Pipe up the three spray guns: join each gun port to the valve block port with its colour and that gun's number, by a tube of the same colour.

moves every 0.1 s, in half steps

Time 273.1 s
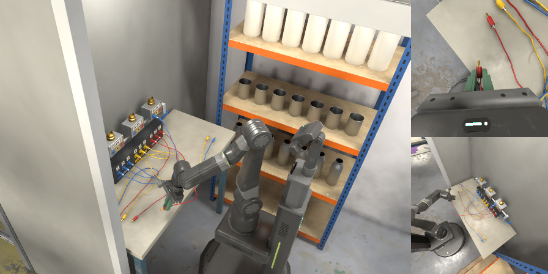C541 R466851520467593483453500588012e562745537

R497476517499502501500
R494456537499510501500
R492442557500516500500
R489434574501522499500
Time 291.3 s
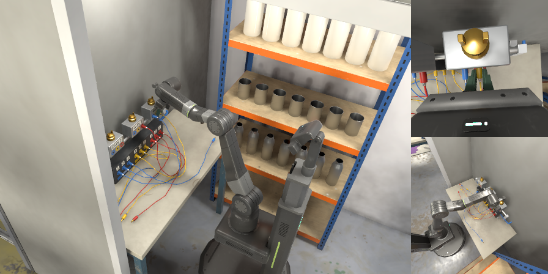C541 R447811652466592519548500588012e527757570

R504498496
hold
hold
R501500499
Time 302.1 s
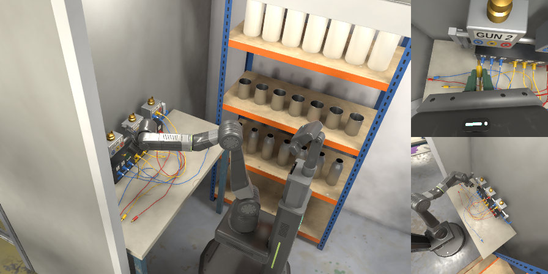C541 R417810566453587516532500595012e535749539

R499480538500534500500
R486496537500526500500
R476510530500516500500
R477514520
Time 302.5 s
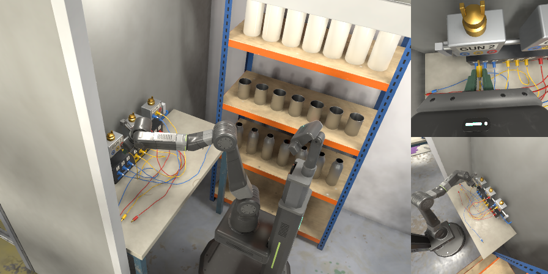C541 R413810573456587524548500588012e529751540

R487508510
R496502504
hold
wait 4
R503498497
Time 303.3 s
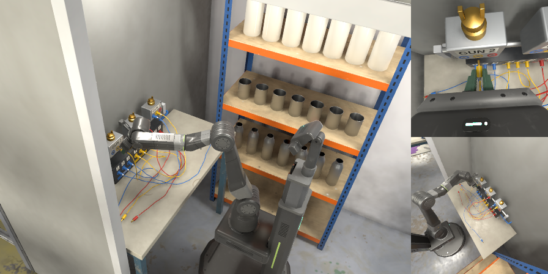C541 R412811574456587524548500588012e527752540

hold
hold
hold
R503492500
R504484501
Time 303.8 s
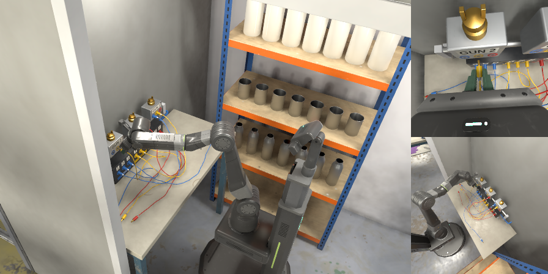C541 R412810574456587524548500588012e527752540

R506476500
R507472499
R506474497
R504482499
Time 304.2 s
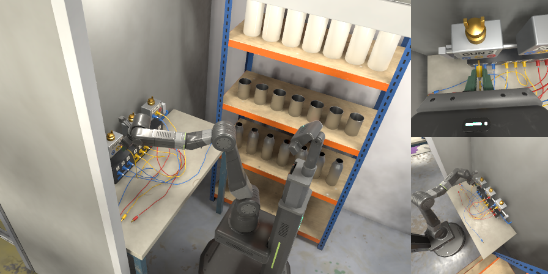C541 R412805573456587524548500588012e528752540

R503492500
hold
hold
R501502501
R501506501
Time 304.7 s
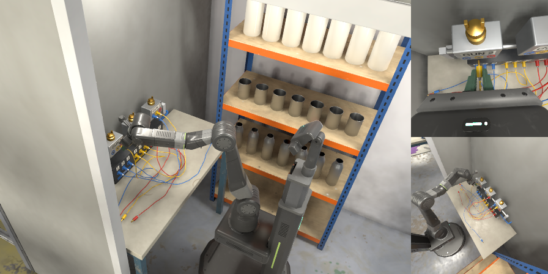C541 R412805574456587524548500588012e528752540

R500514500
R500520500
R501520501
R500516503
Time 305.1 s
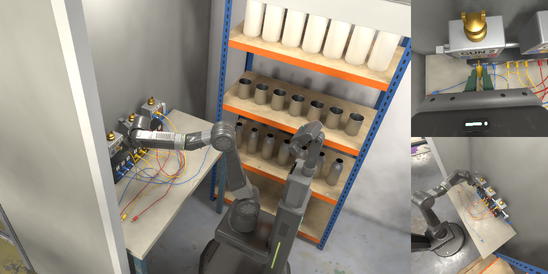C541 R412809574456587524548500588012e528752540

R501512501
R501508501
hold
hold
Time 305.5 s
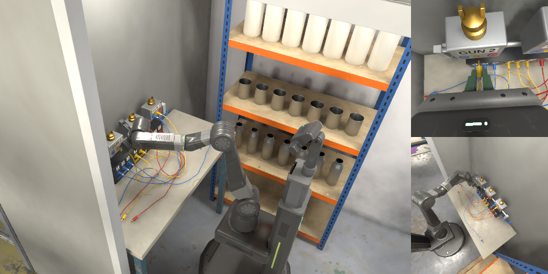C541 R412811574456587524548500588012e527752540

R501498499
hold
hold
hold
R496498504
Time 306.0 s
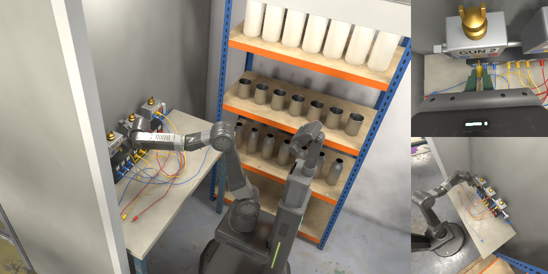C541 R411811574456587524548500588012e527752540

R489498509
R487500510
R490498507500502500500
R493496507
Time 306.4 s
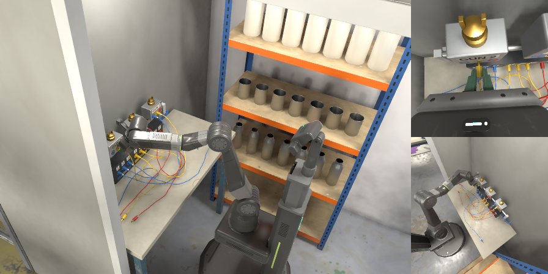C541 R409811575457587524548500587012e524753540

R493500507501500501500
hold
hold
hold
R490500507500500503500
